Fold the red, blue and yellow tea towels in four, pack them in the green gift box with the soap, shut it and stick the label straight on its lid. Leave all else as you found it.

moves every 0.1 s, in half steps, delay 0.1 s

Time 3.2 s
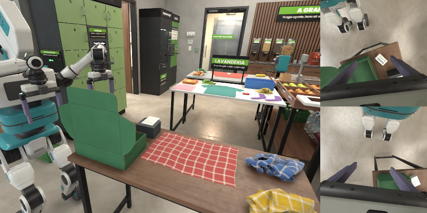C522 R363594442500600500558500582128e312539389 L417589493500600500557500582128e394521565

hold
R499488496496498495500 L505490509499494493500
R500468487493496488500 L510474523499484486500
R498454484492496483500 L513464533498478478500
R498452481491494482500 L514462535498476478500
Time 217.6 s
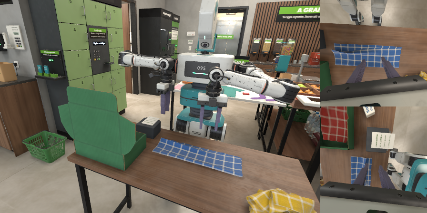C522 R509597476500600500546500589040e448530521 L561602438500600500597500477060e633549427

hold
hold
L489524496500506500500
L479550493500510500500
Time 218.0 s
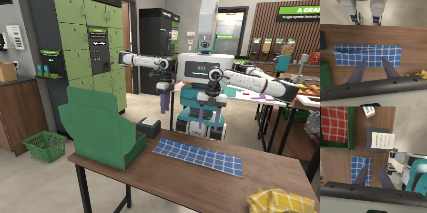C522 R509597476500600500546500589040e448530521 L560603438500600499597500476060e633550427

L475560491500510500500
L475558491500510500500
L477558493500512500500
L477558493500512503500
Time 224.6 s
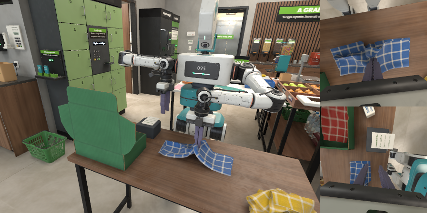C522 R509597476500600500546500589040e448530521 L550624434500600500591500459003e624561429

L498444494
L496446495498502501500
L496446495498504501500e496468495
L498446494e496464495
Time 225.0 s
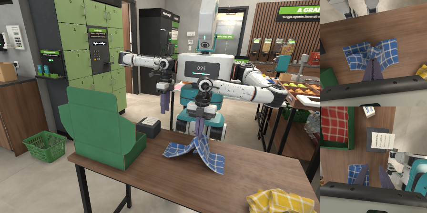C522 R509597476500600500546500589040e448530521 L549610432499600498590500457003e623554427

L497446492498504501500
L495446494498504501500
L498446494499504498500e493458498
L498446494497504500500e496452498
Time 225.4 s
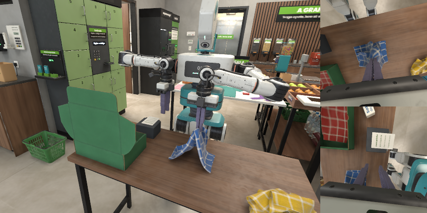C522 R509597476500600500546500589040e448530521 L548599431499600497589500454003e623549427

L498446494e496454501
L498450494498504501500e494454502
L493466488499514498500e500460503
L489480483497526500500e490472503
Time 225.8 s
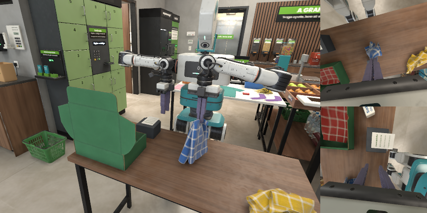C522 R509597476500600500546500589040e448530521 L548588429498600495587499451003e622538427

L488488479497530500500
L488488479497530500500
L488488479496530498500
L490488480496530498500
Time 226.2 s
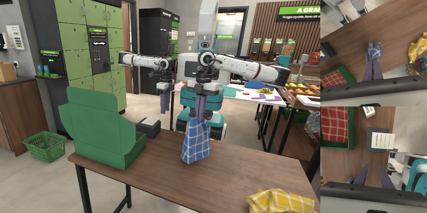C522 R509597476500600500546500589040e448530521 L545585425498600494574497433003e620534427

L490488480497530500500
L488488479497530500500
L488488479496530498500
L488488481496530498500
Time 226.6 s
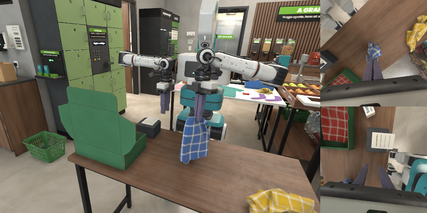C522 R509597476500600500546500589040e448530521 L543582420497600492556495417003e618533428

L488488481497528500500
L490488480497528500500
L488494479496530498500
L487500477496530498500
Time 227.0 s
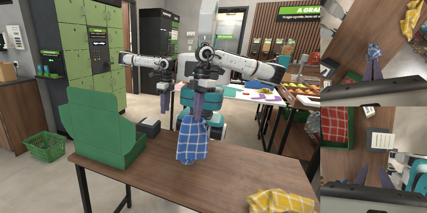C522 R509597476500600500546500589040e448530521 L540580415496599490533492406003e614532428

L489502476496528498500
L490502477495528497500
L490502477495528497500
L487502477496528498500e490492503
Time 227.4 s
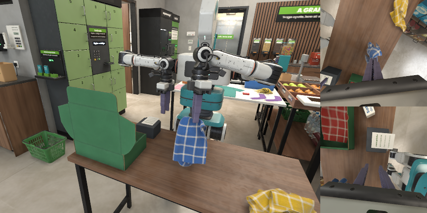C522 R509597476500600500546500589040e448530521 L538580411496599488514489402003e612532429

L487502477496528498500
L488500479496530498500
L490500477496530498500
L489502476496528498500
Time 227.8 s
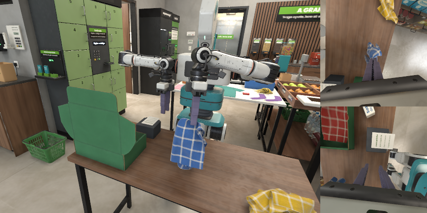C522 R509597476500600500546500589040e448530521 L535581405495599487489486402003e609531430

L487502477496528498500
L487502477495528497500
L487500477495528497500
L488500479496526498500
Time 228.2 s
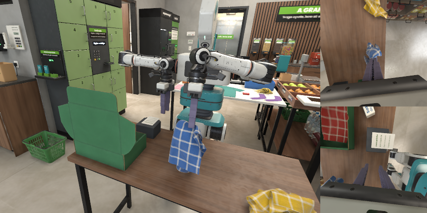C522 R509597476500600500546500589040e448530521 L532581400495599485468484407003e606531430

L493500488497516500500
L499500496
hold
L500500500500500500500
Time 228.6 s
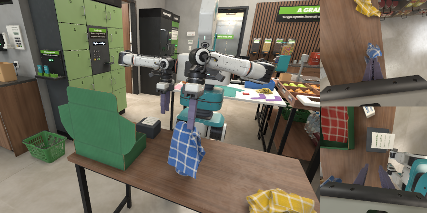C522 R509597476500600500546500589040e448530521 L531581398494599484461483410003e605531431

hold
hold
hold
hold
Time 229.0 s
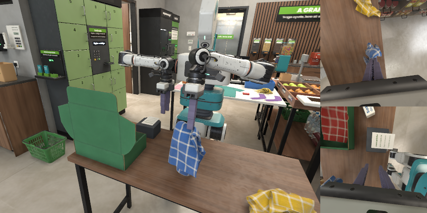C522 R509597476500600500546500589040e448530521 L531581398494599484461483410003e605531431

hold
hold
hold
hold
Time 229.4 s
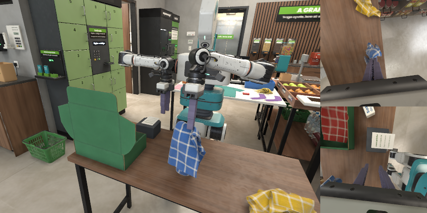C522 R509597476500600500546500589040e448530521 L531581398494599484461483410003e605531431

hold
hold
hold
hold
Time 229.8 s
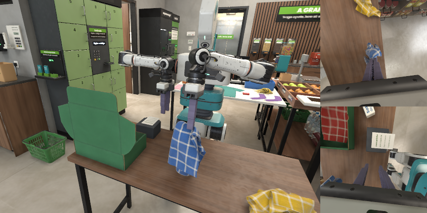C522 R509597476500600500546500589040e448530521 L531581398494599484461483410003e605531431

hold
hold
hold
hold
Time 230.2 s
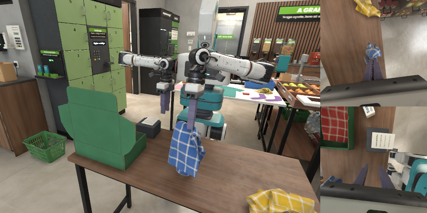C522 R509597476500600500546500589040e448530521 L531581398494599484461483410003e605531431

hold
L505482509503492500500
L511464517504482502500
L513456520504478502500
L513458520504478502500
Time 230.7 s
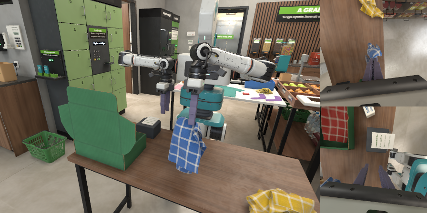C522 R509597476500600500546500589040e448530521 L533576401494599485469484406003e606529431

L510458520504478502500
L510458520506478501500e502474506
L512458521506478501500e505470506
L512460521504478502500e508468507
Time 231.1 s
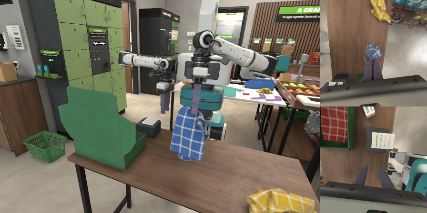C522 R509597476500600500546500589040e448530521 L535565406495599488488488401003e607523432

L515468526504476502500e515468506
L519478534504472502500e522468506
L518482536504470502500e522468506
L518484536506470501500e519474505
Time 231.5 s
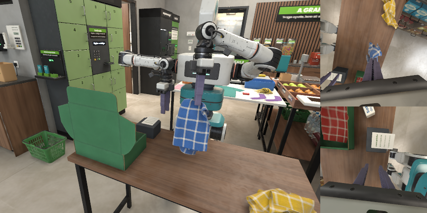C522 R509597476500600500546500589040e448530521 L539560412496599490506490401003e611518433

L518484536506470501500e521474507
L518484536503470500500e520470510
L518482536503470500500e519476508
L518482536506470501500e517484505
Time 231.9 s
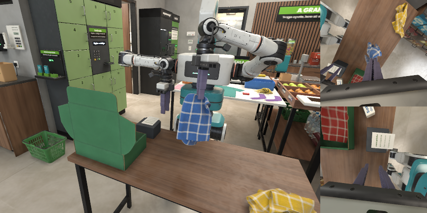C522 R509597476500600500546500589040e448530521 L543557420497600491529492405003e615511434

L518482536506470501500
L518482536504470502500
L517482538504470502500
L518484539506470501500e519476511
